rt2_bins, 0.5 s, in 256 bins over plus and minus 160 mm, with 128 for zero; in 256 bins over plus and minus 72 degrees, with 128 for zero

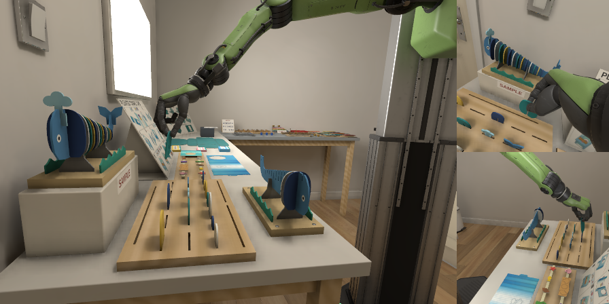R 326 -745 182, 31 2 -95, 38 -92 10, 0, tips 16 40 125, 20 54 124, 4 52 123, -10 40 66. Base. Camera 904 -457 250, -96 -22 -18, -23 97 3

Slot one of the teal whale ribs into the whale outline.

0 128 128 126 128 128 128 255 128 128 128 128 128 128 128 128 128 128 128 128 128 128 128
